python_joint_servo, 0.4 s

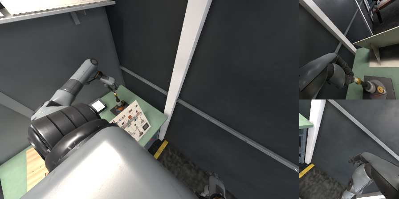R joints -48 17 -27 123 -22 -39 29, 287 -200 943, 0 1 -100, 100 0 0, 96, tips 17 -13 122, 29 106 123, 6 107 125, -18 107 121. L joints -20 56 32 82 97 -84 -82, 341 615 1088, 7 1 -100, -63 77 -4, 0, tips 17 -38 124, 24 -51 125, 6 -56 125, -14 -43 56. Torso joints 906. Base. Head 40 52. Camera 107 48 1654, 48 40 -78, 64 -77 0
right.servo_j([-0.834, 0.290, -0.477, 2.145, -0.377, -0.676, 0.513])
right.gripper.move(0.096)
right.move_thumb(0.017, -0.013, 0.122)
right.move_index(0.029, 0.106, 0.123)
right.move_middle(0.006, 0.107, 0.125)
right.move_ring(-0.018, 0.107, 0.121)
left.servo_j([-0.354, 0.985, 0.558, 1.434, 1.687, -1.471, -1.435])
left.gripper.move(0.000)
left.move_thumb(0.017, -0.038, 0.124)
left.move_index(0.024, -0.051, 0.125)
left.move_middle(0.006, -0.056, 0.125)
left.move_ring(-0.014, -0.043, 0.056)
torso.move(0.906)
base.move(0.000, 0.000, 0.000)
head.move(0.698, 0.900)

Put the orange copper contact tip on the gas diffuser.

right.move_index(0.029, 0.106, 0.124)
left.servo_j([-0.122, 1.093, 0.372, 1.178, 1.714, -1.760, -1.860])
left.move_thumb(0.018, -0.047, 0.121)
left.move_index(0.023, -0.047, 0.123)
left.move_middle(0.006, -0.050, 0.122)
left.move_ring(-0.013, -0.043, 0.056)
